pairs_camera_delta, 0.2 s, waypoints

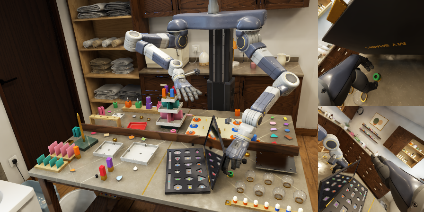R 142 0 1154, 16 99 -7, 10 -9 -99, 30, tips 55 104 75, 27 143 97, 4 153 102, -18 145 98, -40 123 85. L 309 270 1088, 6 93 37, 77 -28 57, 41, tips 15 -19 124, 24 -75 126, 6 -75 125, -10 -40 66, -22 -39 59. Base. Camera 752, -9 -91 -40

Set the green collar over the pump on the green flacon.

R: position x=+0 y=+0 z=+0 grip=+1 thumb thumb_x=+0 thumb_y=+0 thumb_z=+0 middle middle_x=+0 middle_y=+0 middle_z=+0 ring ring_x=+0 ring_y=+0 ring_z=+0 little little_x=+1 little_y=+0 little_z=+0 | L: position x=+2 y=+8 z=+5 grip=-5 thumb thumb_x=+0 thumb_y=-5 thumb_z=+0 index index_x=+0 index_y=+5 index_z=+0 middle middle_x=+0 middle_y=+4 middle_z=+0 ring ring_x=+0 ring_y=+1 ring_z=+0 little little_x=+0 little_y=+0 little_z=-1 | base forward=+0 left=+0 turn_left=+0.0
